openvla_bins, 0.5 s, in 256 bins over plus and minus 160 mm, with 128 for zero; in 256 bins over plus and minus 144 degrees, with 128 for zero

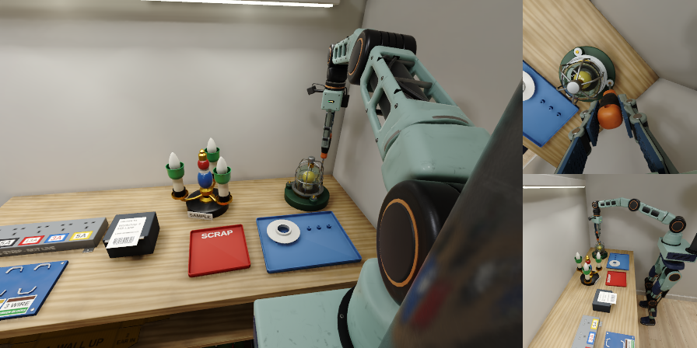R 239 -126 901, -1 85 53, 35 -49 80, 31. Base. Camera 580, 2 -86 -51

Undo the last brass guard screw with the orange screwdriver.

128 123 124 129 94 107 0 128 128 128
